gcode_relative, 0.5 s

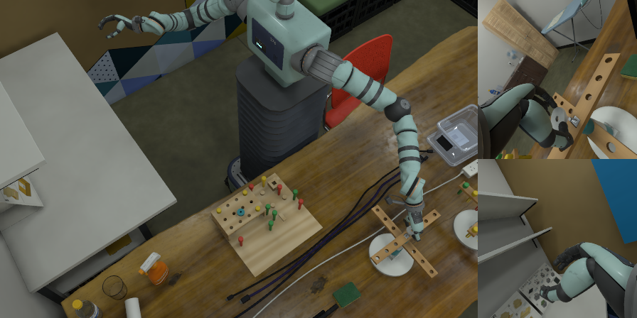R 524 -427 580, 97 -4 -22, -1 -99 15, 42, tips 13 12 104, 18 67 105, 3 67 105. L 45 810 269, -5 2 -100, -31 -95 0, 18, tips 14 -17 90, 14 -60 92, 5 -37 55. Base. Camera 849 931 1809, -28 -41 -87, -80 60 -3

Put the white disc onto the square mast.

T1 G91 G1 X0.4 Y-0.1 Z-0.2 A0.0 B0.0 C0.0 S42.4
T2 G91 G1 X5.2 Y0.9 Z-1.2 A2.8 B7.6 C0.2 S3.6
